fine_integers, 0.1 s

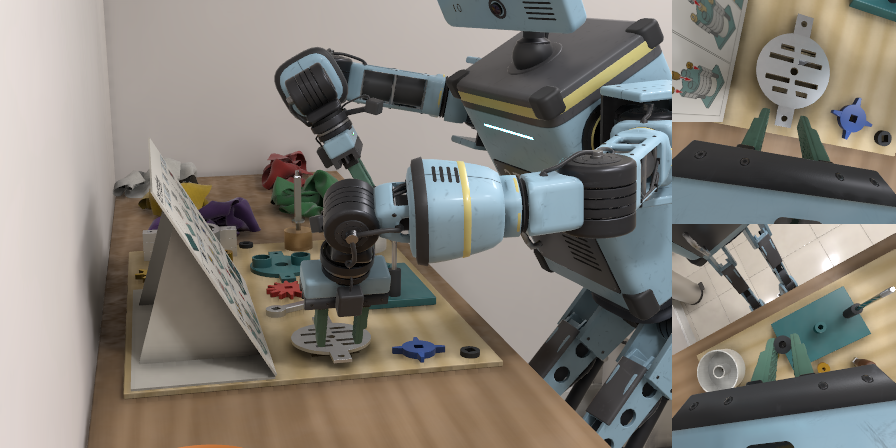R 409 -54 162, -45 19 -87, 40 91 -1, 19. L 600 310 57, -7 -42 -91, -99 15 0, 40. Base. Camera 1023 1486 536, -33 -91 -25, -94 34 -1
40867,-5431,16175,-5495,-25807,-1273,1949,60047,30999,5675,18134,-21095,3957,3992,0,0,0

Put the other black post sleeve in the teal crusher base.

40870,-5426,15584,-5492,-25815,-1269,0,60044,31006,5674,18134,-21096,3956,3992,7,15,4
